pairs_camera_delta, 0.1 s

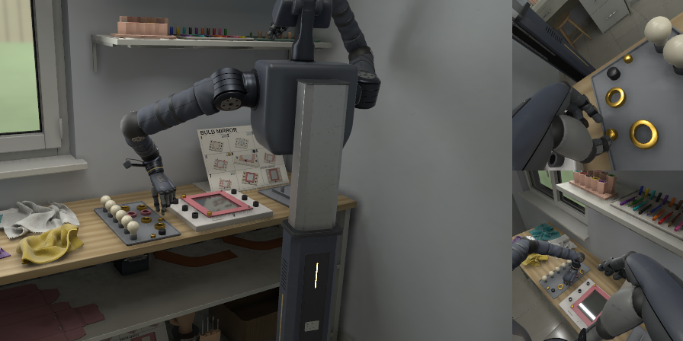R 100 -469 1757, -30 94 -16, -85 -19 49, 96, tips 15 -12 123, 21 106 124, 4 106 125, -13 107 122, -28 104 102. L -355 148 1893, -4 96 28, -64 -24 73, 10, tips 15 -28 124, 15 -65 125, 6 -43 74, -10 -40 66, -22 -39 60. Base. Camera 1503, 5 -96 -28

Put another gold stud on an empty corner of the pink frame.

R: position x=+0 y=+0 z=+0 thumb thumb_x=+0 thumb_y=+0 thumb_z=+0 | L: position x=-1 y=+3 z=+2 rotation rx=+0.1 ry=-0.1 rz=+0.1 grip=+1 thumb thumb_x=+0 thumb_y=+1 thumb_z=+0 index index_x=+0 index_y=-1 index_z=+0 middle middle_x=+0 middle_y=+0 middle_z=+0 ring ring_x=+0 ring_y=+0 ring_z=+0 little little_x=+0 little_y=+0 little_z=+0 | base forward=+0 left=+0 turn_left=+0.0
